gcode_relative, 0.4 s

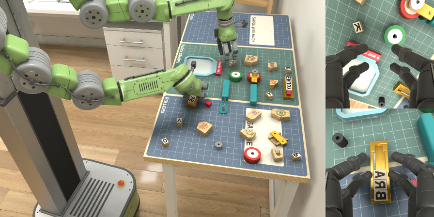R 505 266 44, 2 66 -75, 100 -2 0, 38, tips 18 -27 147, 18 27 147, -18 23 148, -18 -22 148. L 596 461 107, 12 7 -99, 51 -86 0, 37, tips 18 26 147, 18 -27 147, -18 -27 147, -18 27 146. Base. Camera 776 -738 916, -28 68 -68, 94 33 -6

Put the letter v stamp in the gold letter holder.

T1 G91 G1 X-0.7 Y-0.3 Z4.9 A0.0 B0.0 C0.0 S36.7
T1 M100 (thumb) 0.0 1.6 0.0
T1 M100 (index) 0.0 -1.0 0.0
T1 M100 (middle) 0.0 1.1 -0.7
T1 M100 (ring) 0.0 -2.9 0.0
